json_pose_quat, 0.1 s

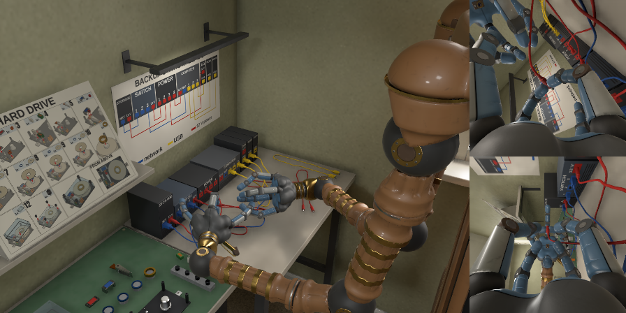R 633 -77 134, 75 67 0, -47 52 -71, 43, tips 0 -31 179, 31 0 179, 0 31 179, -31 0 179. L 689 3 134, 44 -90 0, 0 0 -100, 3, tips 0 11 161, 116 0 176, 1 -11 161, -115 0 177. Base. Camera -13 1035 1011, 45 -74 -49, -85 -52 0
{"right": {"position": [0.633, -0.077, 0.134], "rotation": [0.705, -0.488, 0.514, -0.022], "gripper": 0.043, "thumb": [0.000, -0.031, 0.179], "index": [0.031, 0.000, 0.179], "middle": [0.000, 0.031, 0.179], "ring": [-0.031, 0.000, 0.179]}, "left": {"position": [0.689, 0.003, 0.134], "rotation": [0.157, -0.159, 0.689, -0.690], "gripper": 0.003, "thumb": [0.000, 0.011, 0.161], "index": [0.116, 0.000, 0.176], "middle": [0.001, -0.011, 0.161], "ring": [-0.115, 0.000, 0.177]}, "base": [0.000, 0.000, 0.000]}

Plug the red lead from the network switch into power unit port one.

{"right": {"position": [0.634, -0.077, 0.134], "rotation": [0.704, -0.488, 0.515, -0.022], "gripper": 0.042, "index": [0.031, 0.000, 0.178], "middle": [-0.001, 0.031, 0.179]}, "left": {"rotation": [0.157, -0.160, 0.689, -0.690], "gripper": 0.000, "thumb": [0.000, -0.001, 0.151], "middle": [0.000, 0.009, 0.145], "ring": [-0.116, 0.000, 0.177]}}
